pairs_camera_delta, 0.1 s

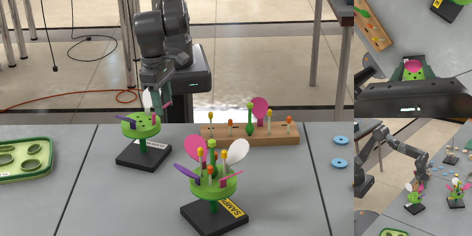R -36 -32 1448, 16 88 45, -43 47 -77, 47. Camera 878, -6 -87 -50

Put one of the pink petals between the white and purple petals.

position x=+0 y=+5 z=+4 rotation rx=+0.1 ry=+0.0 rz=+0.0 grip=-2
